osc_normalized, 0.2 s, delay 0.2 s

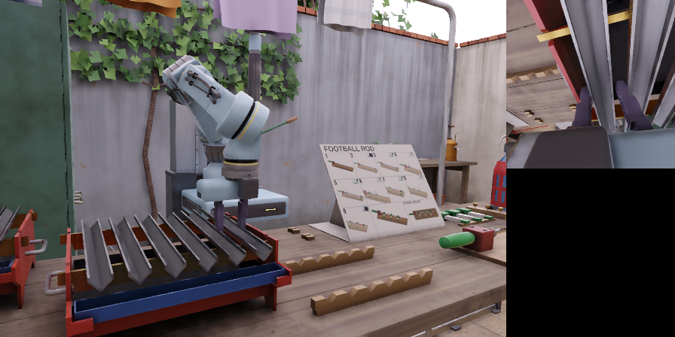R 643 -210 125, -6 1 -100, 2 -100 -1, 33. Camera 1198 -473 295, -88 46 -10, 46 89 2

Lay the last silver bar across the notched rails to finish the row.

[-0.003, 0.013, 0.106, -0.013, -0.002, -0.001, -0.21]
